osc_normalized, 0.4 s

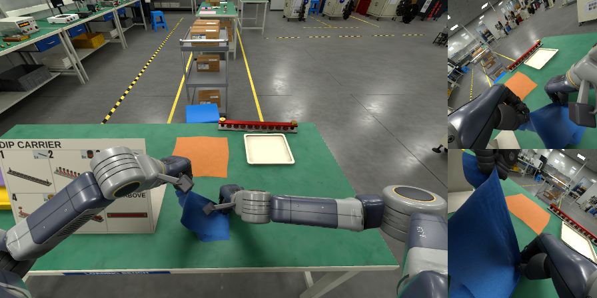R 458 1 19, 0 17 -99, 97 22 4, 0, tips 15 37 126, 23 53 126, 4 50 127, -12 47 121, -28 49 110. L 436 105 168, 4 -11 -99, -95 30 -7, 0, tips 15 -40 125, 22 -52 126, 4 -50 126, -13 -47 121, -27 -49 110. Base. Head 0 43. Camera 116 1 613, 73 0 -68, 0 -100 0

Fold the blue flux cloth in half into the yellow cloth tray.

[-0.005, -0.012, 0.010, 0.000, 0.000, 0.000, 1.00, 0.003, 0.006, -0.004, 0.000, 0.000, 0.000, 0.000, 0.000, 0.000, 0.000, 0.000, 0.000, 0.000, 0.000, 0.000, -0.006, 0.000, 0.008, 0.000, 0.000, 0.000, 1.00, 0.000, 0.000, 0.000, 0.000, 0.000, 0.000, 0.000, 0.000, 0.000, 0.000, 0.000, 0.000, 0.000, 0.000, 0.000, 0.000, 0.000, 0.000, 0.000, 0.000]
